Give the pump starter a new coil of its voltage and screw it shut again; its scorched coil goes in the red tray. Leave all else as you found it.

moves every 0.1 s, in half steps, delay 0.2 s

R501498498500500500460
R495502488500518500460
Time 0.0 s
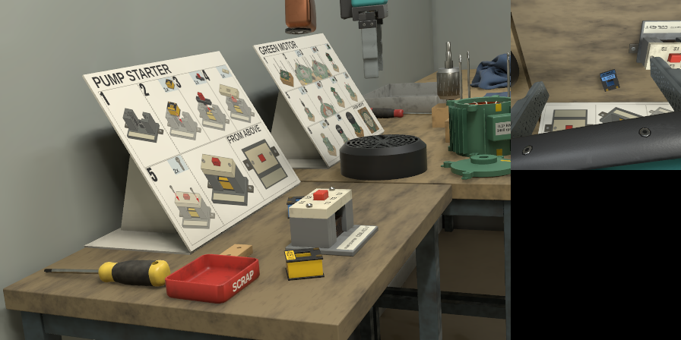C512 R544526541500600500478500403110

R482510473500548500460
R469518458500578500460
R460526446500600500460
R456528440500612500470
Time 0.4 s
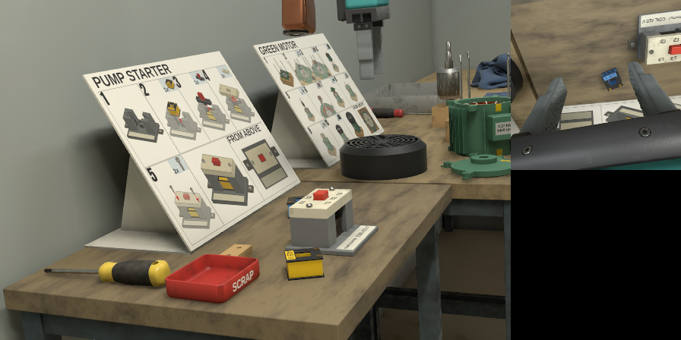C512 R542527539500600500461500408057

R453528437500616500500
R453526437502618501500
R452528438502618501500
R455528438500618500500
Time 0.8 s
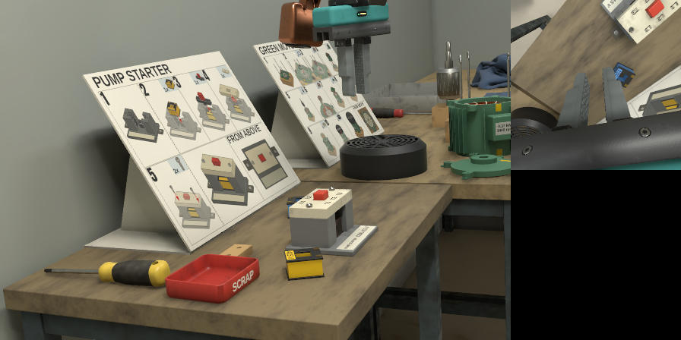C512 R534532528500600500411500454016

R454530439499618502500
R453528437499618502500
R455528438500618500500
R453528437500616500500
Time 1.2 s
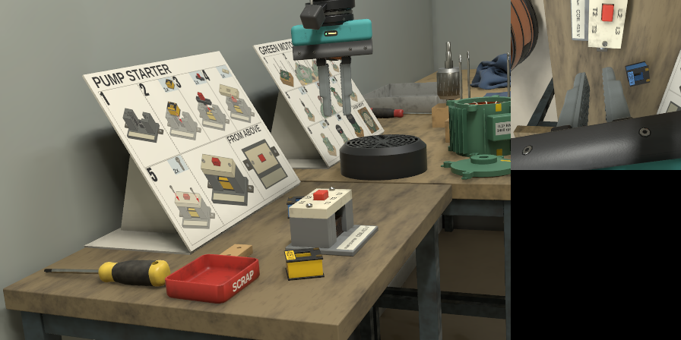C512 R525538517500600500403500526016

R452530438500616500500
R458524446499606502500
R467520454497588501500
R478512471497558501500
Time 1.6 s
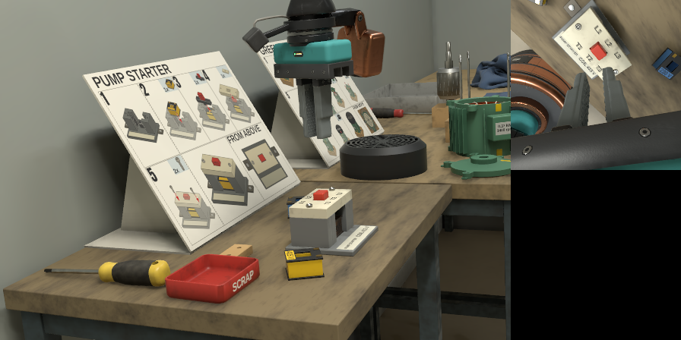C512 R517543506500600501445499583016

hold
hold
R503498499500502500500
R503498499500500500500
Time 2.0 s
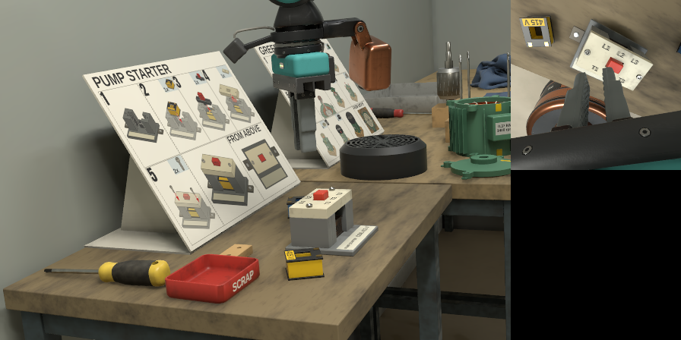C512 R513546501500600500476500597016

hold
R500518496
R499548488500498500500
R499576484500496500500
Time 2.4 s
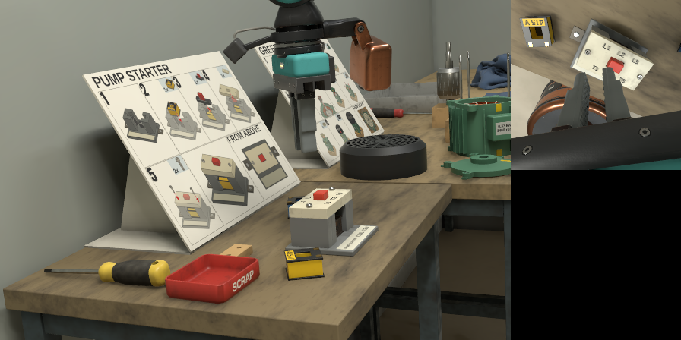C512 R513546501500600500476500597016

R500584482
R502572487
R501552494
R503530499
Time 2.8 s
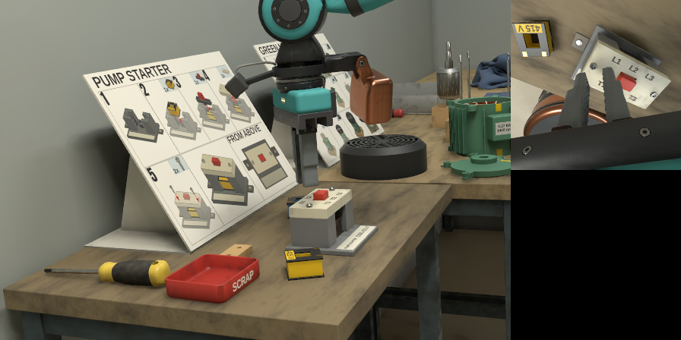C512 R513559498500600500474500597016

hold
hold
hold
hold
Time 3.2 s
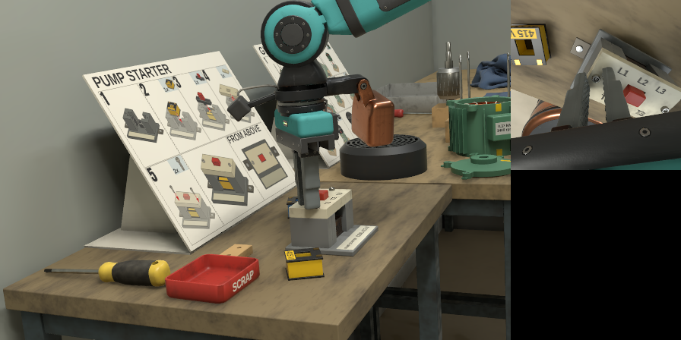C512 R513565498500600500474500597016

hold
R503496499
hold
hold
R502496501
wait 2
R503498499500492500484
R500498500500454500500
R500498500500408500500
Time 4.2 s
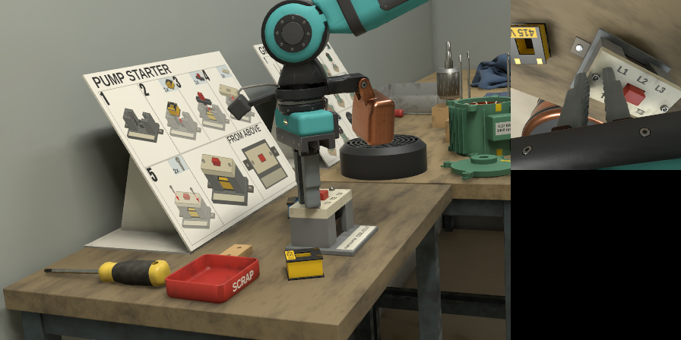C512 R513564498500600500474500597015

R500498500500378500500
R503498499500368500500
R503498499500366500500
R503498499499366502500
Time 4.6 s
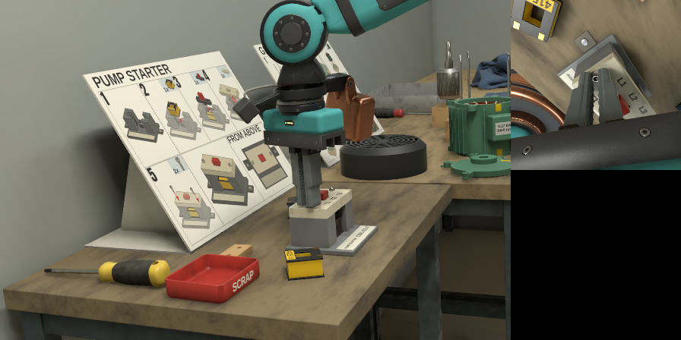C512 R513564498501600500427501568007

R503498499499366502500
R502498501499368502500
R502498501500366500500
R502498501500366500500
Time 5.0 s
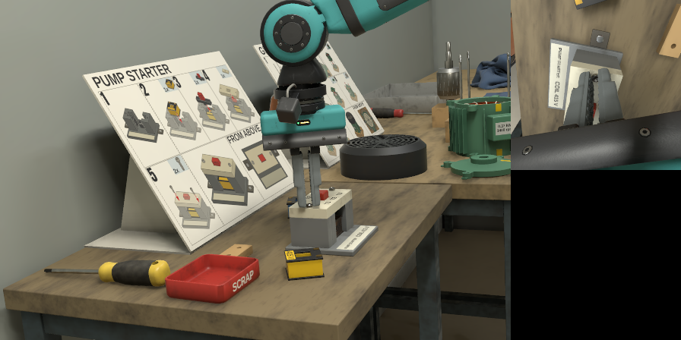C512 R513564498500600500400500491007

R503498499499366502500
R503498499499368502500
R503498499499368502500
R503498499500366500500
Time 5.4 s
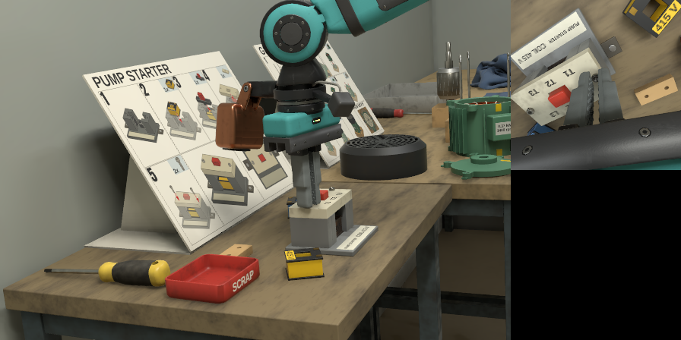C512 R513564498500600500440500420007

R502498501500366500500
R502498501498366499500
R503498499498366499500
R503498499498366499500
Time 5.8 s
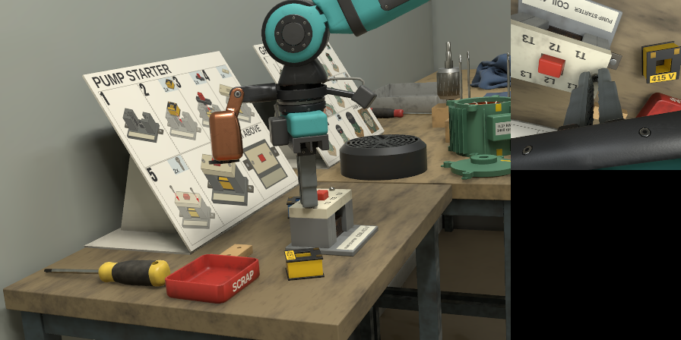C512 R513564498500600501519501402007

R503498499500368500500
R503498499500368500500
R503498499500366500500
R503498499499366497500
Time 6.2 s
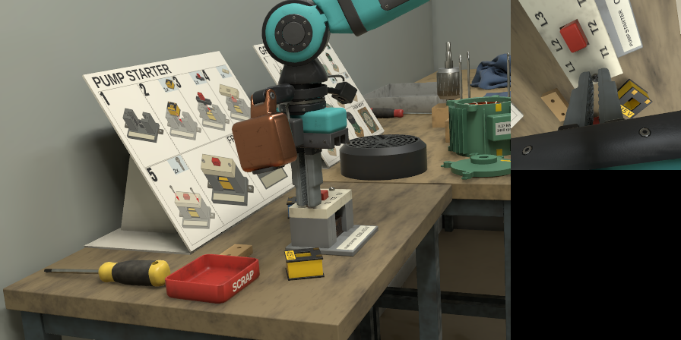C512 R513564498499600500586501448007

R503498499499366497500
R503498499501366498500
R503498499500366500500
R503498499500374500500
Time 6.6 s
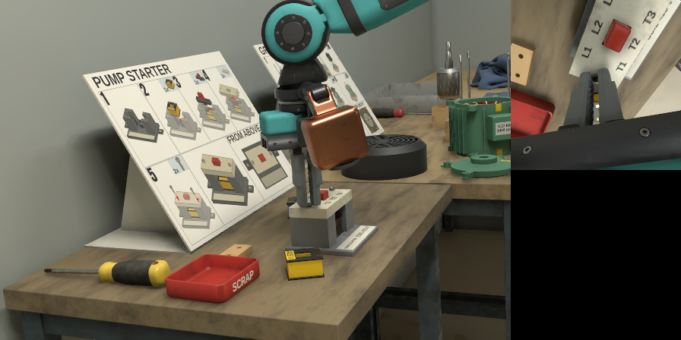C512 R513564498500600500596500529007

R503498499501414498500
R503498499501458498500
hold
hold
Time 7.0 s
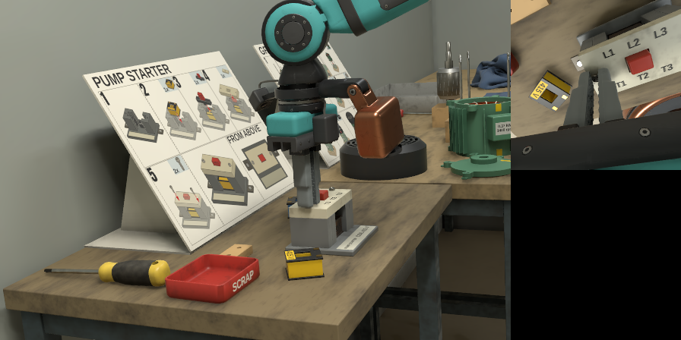C512 R513564498500600500556500583007

hold
R503498499500544500510
R503498499500588500508
R503498499500618500500
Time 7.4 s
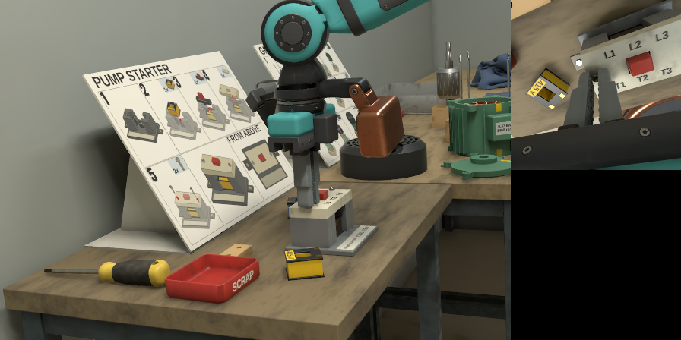C512 R513564498500600500555500584007

R503498499500626500500
R503498499500626500500
R502498501499626502500
R502498501499624502500
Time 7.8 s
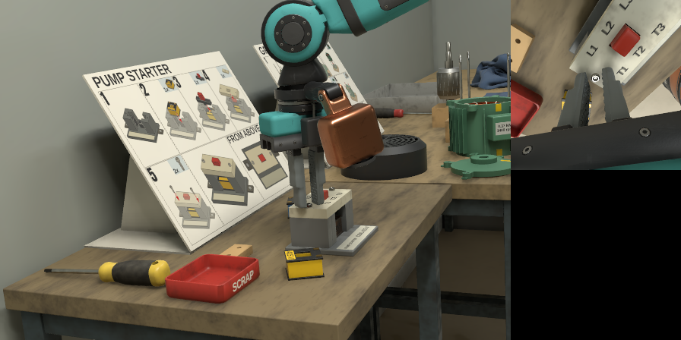C512 R513564498500600500596500529015

R502496501499624502500
R500496500500624500500
R500496500500624500500
R503498499500624500500
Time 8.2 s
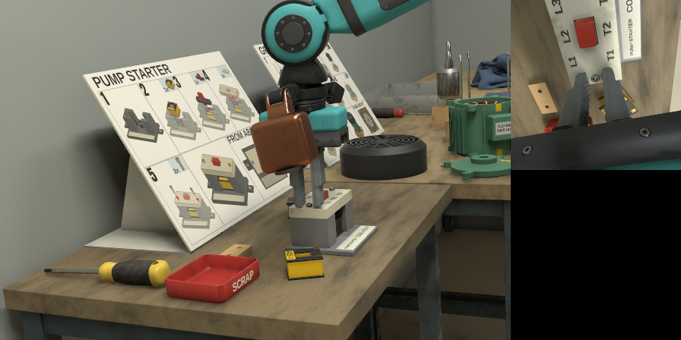C512 R513564498500600500588500453015

R503498499499624502500
R503498499501624503500
R502498501502624501500
R502498501500624500500
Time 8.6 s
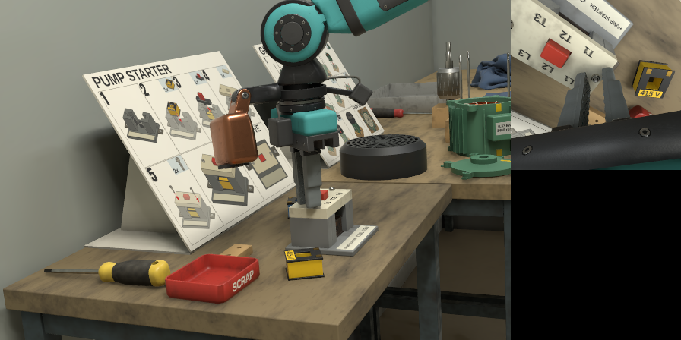C512 R513564498500600500530500404015

R502498501500624500500
R501496498500624500500
R501496498500624500500
R501498498500624500500
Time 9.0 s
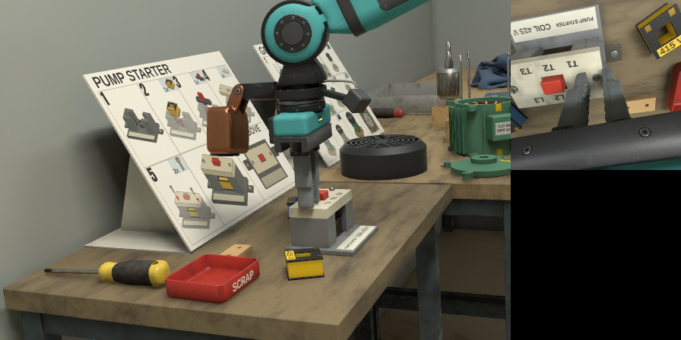C512 R513565498500600500454500411015

R502498501500624500500
R502498501501624498500
R502498501501624498500
R503498499501624498500
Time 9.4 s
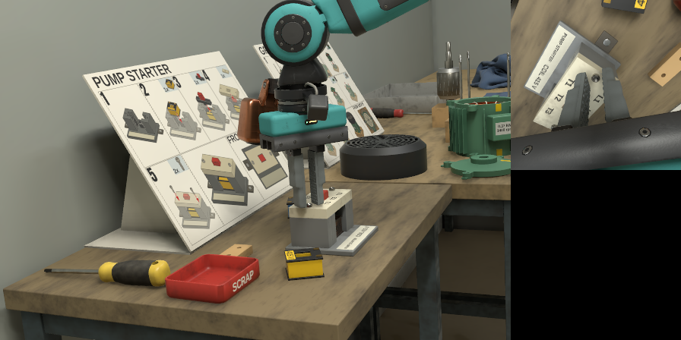C512 R513564498500600499405500469015

R503498499502624501500
R503496499502624501500
R500496500500624500500
R500498500498624499500
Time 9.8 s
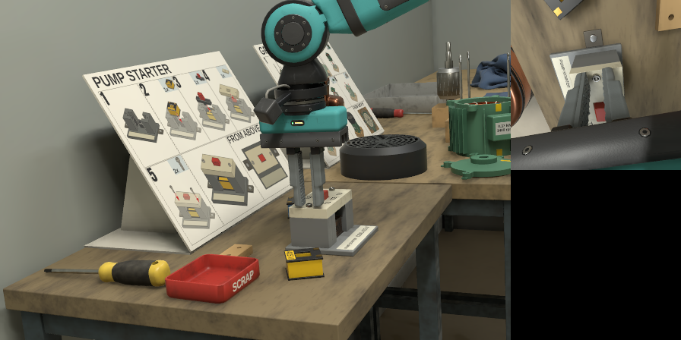C512 R513564498500600500411500545015

R500498500498616499500
R503498499500580500500
R503498499500532500485
R503498499500464500500
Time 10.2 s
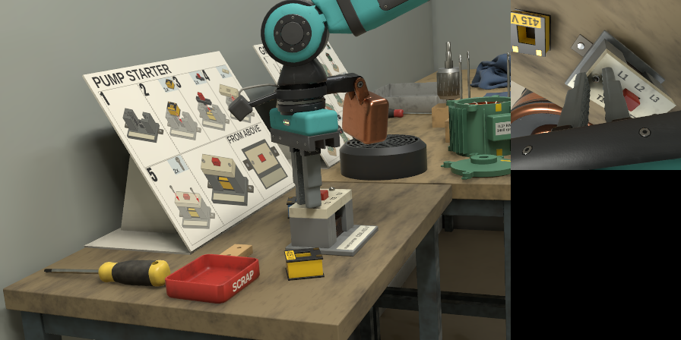C512 R513564498500600500465500594015

R502498501500410500500
R503498499500376500500
R502498501500366500500
R503498499500366500500
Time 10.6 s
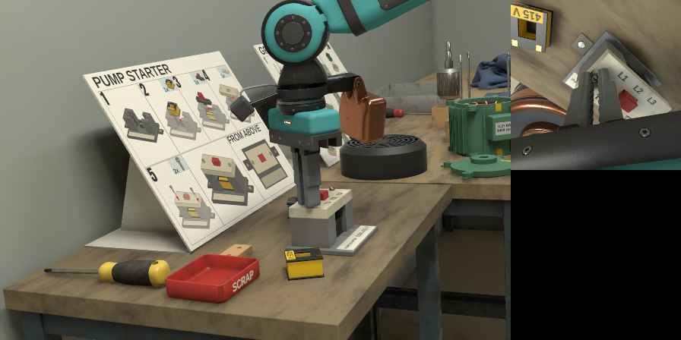C512 R513564498500600500443500582007

R503498499500366500500
R503498499500366500500
R503498499500366500500
R503498499500366500500
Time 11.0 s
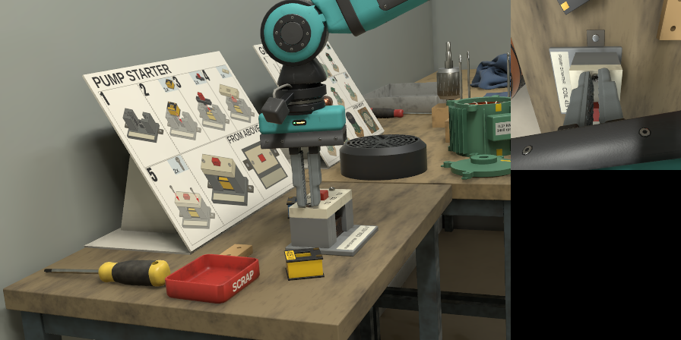C512 R513564498500600500401500513007

R503498499499368502500
R503498499499368502500
R503498499500366500500
R503498499500366500500
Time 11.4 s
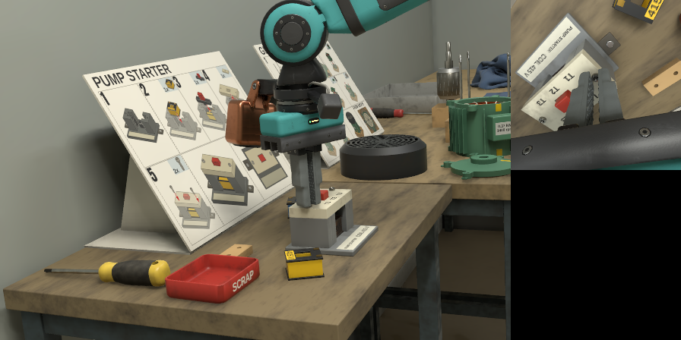C512 R512564498500600500424500435007

R503498499498366499500
R503498499498366499500
R503498499498366499500
R503498499500366500500
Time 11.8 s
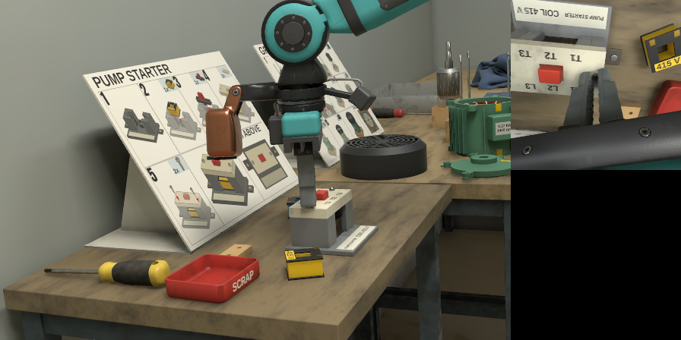C512 R512564498500600501498501400007

R503498499498368499500
R503498499498368499500
R503498499498368499500
R502498501500366500500
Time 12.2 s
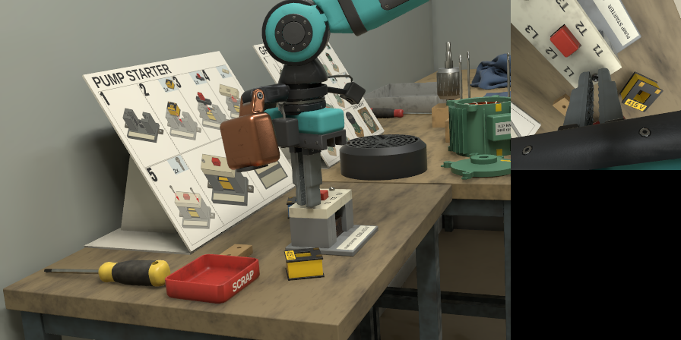C512 R512564498500600500573501431007

R502498501501366498500
R502498501501366498500
R502498501501366498500
R502498501500366500500
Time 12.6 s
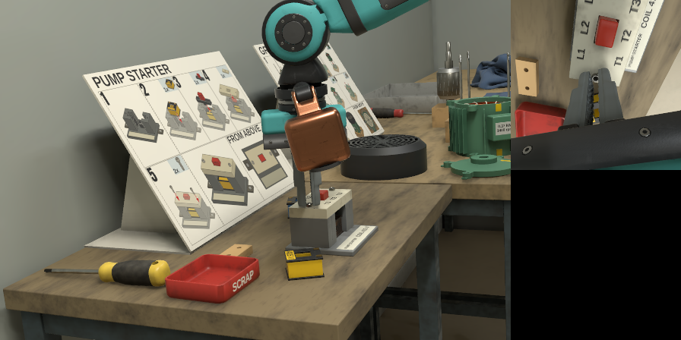C512 R513564498500600500600500508007

R502498501500374500500
R502498501500414500500
R502498501500458500500
hold
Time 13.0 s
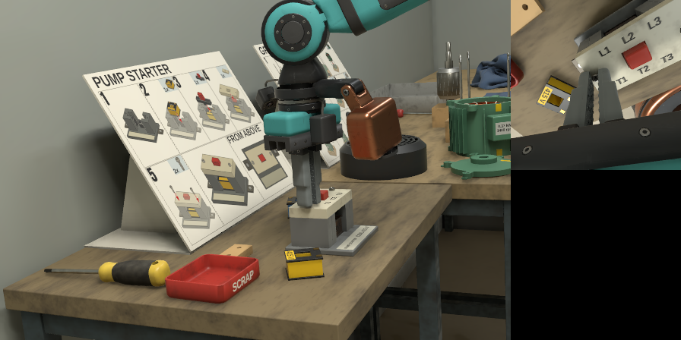C512 R513564498500600499563501578007

R502498501502498501500
hold
hold
R502498501500546500510
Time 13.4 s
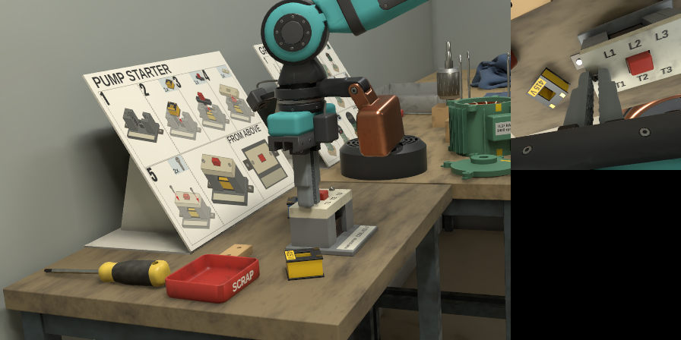C512 R513564498500600500554500584007

R502498501500594500507
R502498501500626500500
R501496498500632500500
R501496498500634500500
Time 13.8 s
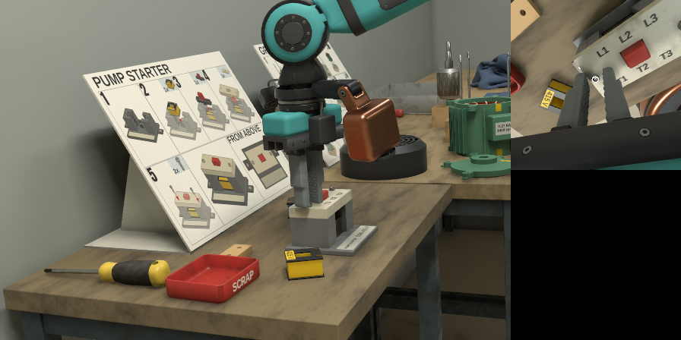C512 R513564498500600500580500560014

R503498499500634500500
R502498501500634500500
R502498501499634502500
R502496501499634502500
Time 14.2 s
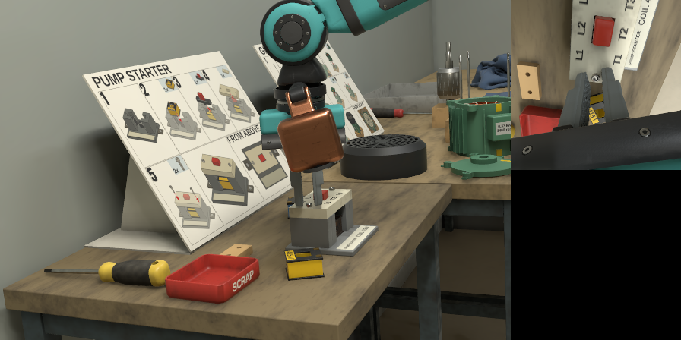C512 R513564498500600500598500481014

R503496499502634501500
R503498499500634500500
R501498498500632500500
R502498501500632500500
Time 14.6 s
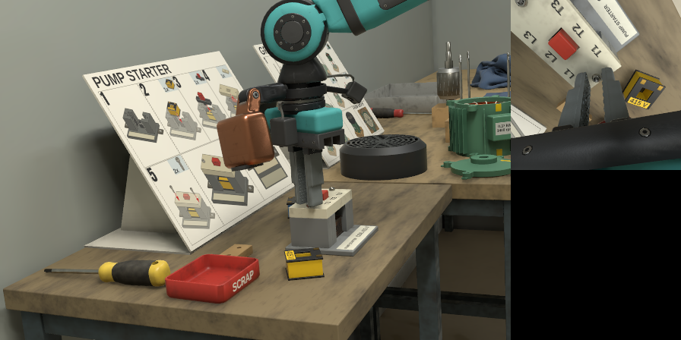C512 R513564498500600500551500414014

R502496501502634501500
R502498501502634501500
R501498498502634501500
R501498498500632500500
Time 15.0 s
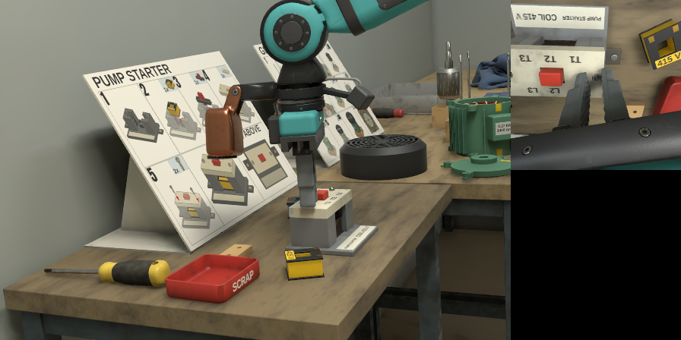C512 R513564498500600500471500404014

R503498499500634500500
R502498501500634500500
R502498501500634500500
R503496499501632498500
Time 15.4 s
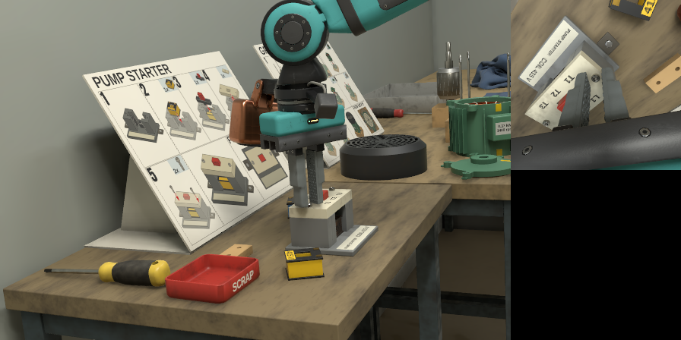C512 R513564498500600500409500458014

R503496499501632498500
R501496498501634498500
R500498500500634500500
R500498500500634500500
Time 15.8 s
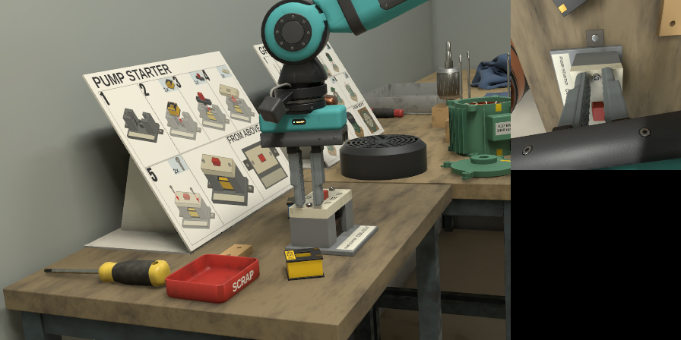C512 R513564498500600500408500539014

R502498501500626500500
R502498501500586500500
R503498499500534500485
R503498499500464500500
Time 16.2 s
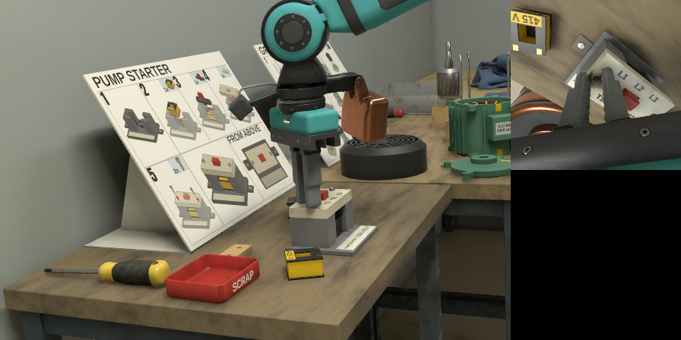C512 R513564498500600500464500593014

R503498499500410500500
R503498499500378500500
R503498499500368500500
R503498499500366500500
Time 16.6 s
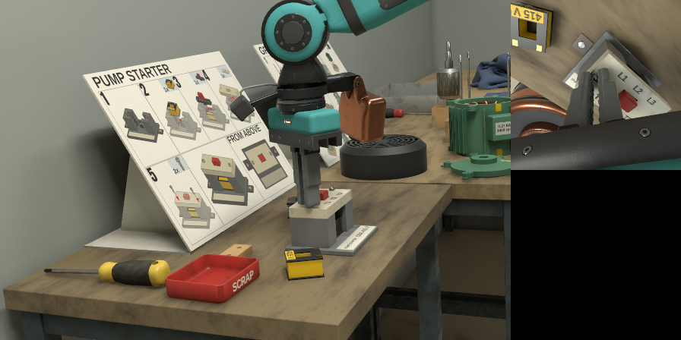C512 R513564498500600500443500582007

R502498501500364500500
R503498499500364500500
R503498499500366500500
R503498499500368500500
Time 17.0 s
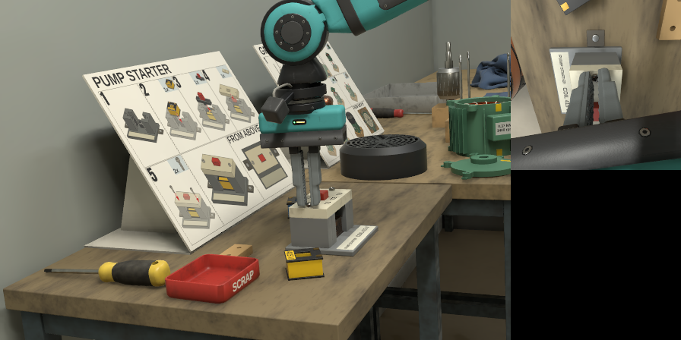C512 R513564498500600500401500513007

R503498499500366500500
R503498499499366502500
R503498499499366502500
R503498499498366499500
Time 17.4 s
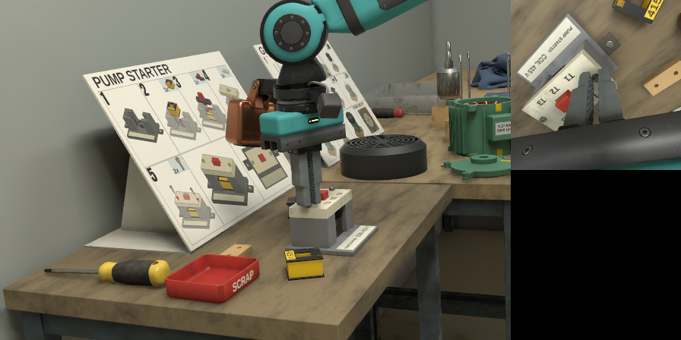C512 R513564498500600501424501435007

R503498499498366499500
R503498499498366499500
R503498499499368502500
R503498499500368500500
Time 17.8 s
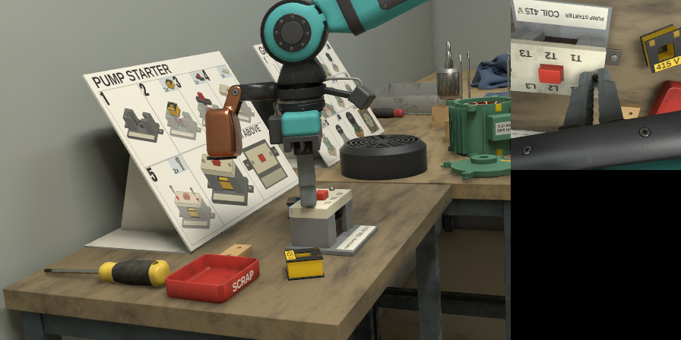C512 R513564498500600500498500400007

R503498499498366499500
R503498499499366497500
R503498499498366499500
R503498499500366500500
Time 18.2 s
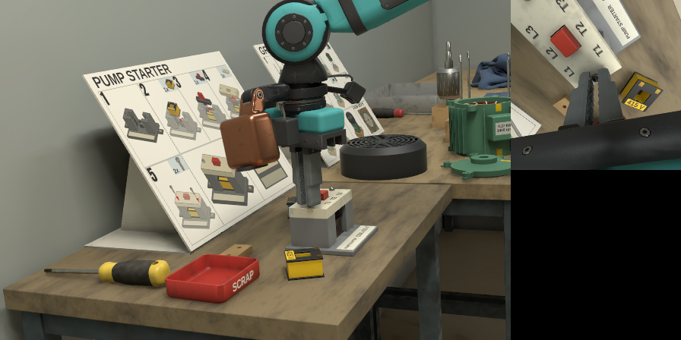C512 R513564498500600500573501432007

R503498499500366500500
R503498499501368498500
R503498499501368498500
R503498499501366498500
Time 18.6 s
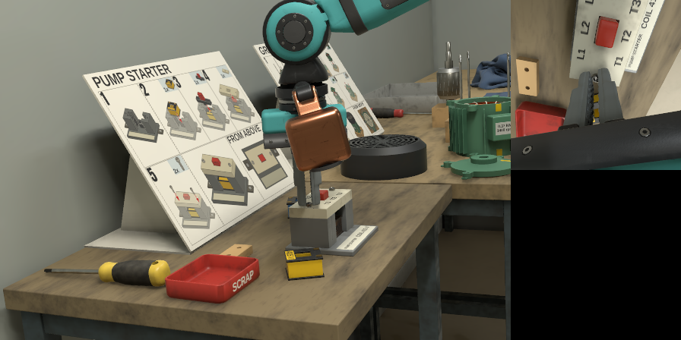C512 R513564498499600500600501509007

R503498499501374498500
R503498499501412498500
hold
hold
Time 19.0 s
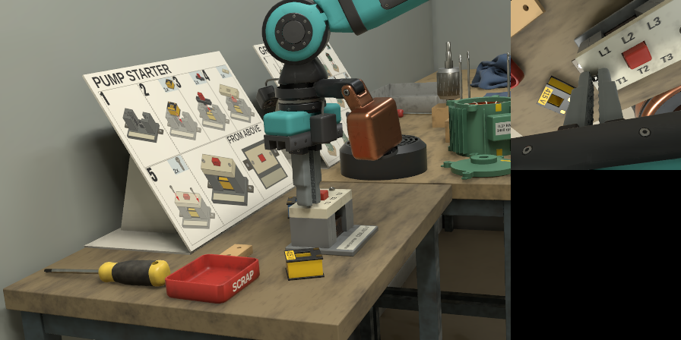C512 R513564498499600500563500578007

hold
hold
R503498499498546499510
R503498499498594499508
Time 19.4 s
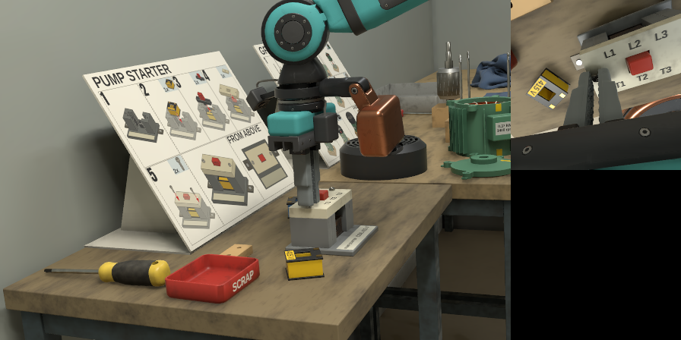C512 R513564498500600500554500584007

R502498501500628500500
R500496500500634500500
R500496500500634500500
R502496501499634502500
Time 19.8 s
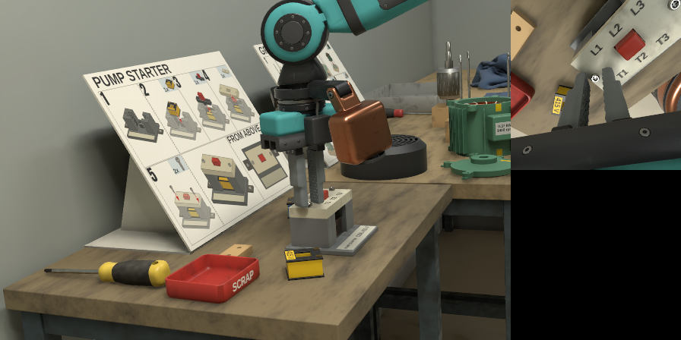C512 R513564498500600500591500542015

R502498501500634500500
R502498501500632500500
R503498499500632500500
R503498499502634501500
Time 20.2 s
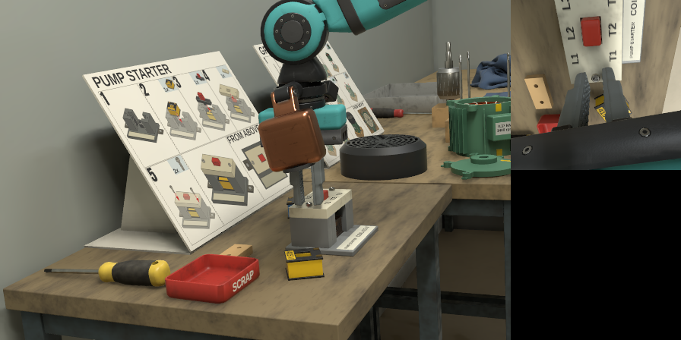C512 R513564498500600500592499461015

R503496499502634501500
R500498500502634501500
R500498500501634503500
R502498501502634501500
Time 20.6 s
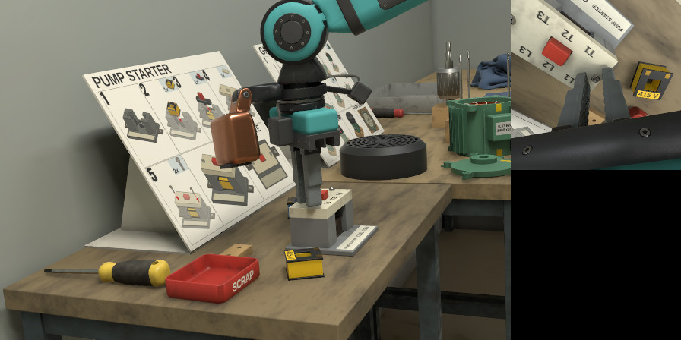C512 R513564498501600500533500405015

R503496499500632500500
R503496499500632500500
R503498499500634500500
R503498499502634501500
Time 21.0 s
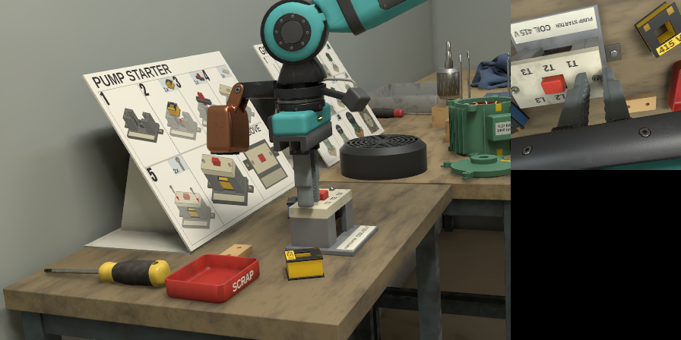C512 R513564498500600500452500412015

R502498501502634501500
R500498500500632500500
R500498500500634500500
R501498498500634500500
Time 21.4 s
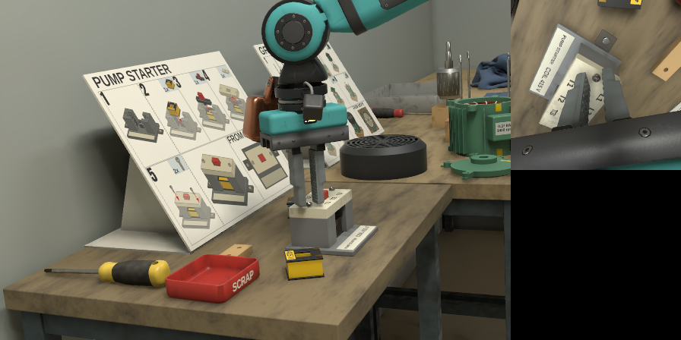C512 R513564498500600500403500477015

R503498499501634498500
R503496499500632500500
R502498501500632500500
R502498501500626500500
